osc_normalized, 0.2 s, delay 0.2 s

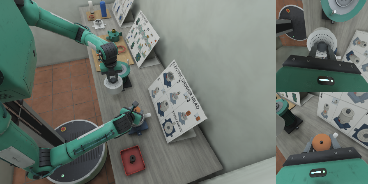R 554 -122 133, 51 60 -62, 76 -65 0, 53. L 456 63 223, 0 -1 -100, 100 -8 0, 33. Base. Camera 423 -547 915, 18 57 -81, 96 -26 3

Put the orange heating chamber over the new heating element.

[0.002, -0.003, -0.036, 0.000, 0.000, 0.000, 0.22, 0.002, 0.001, -0.001, 0.000, 0.000, 0.000, 1.00, 0.000, 0.000, 0.000]
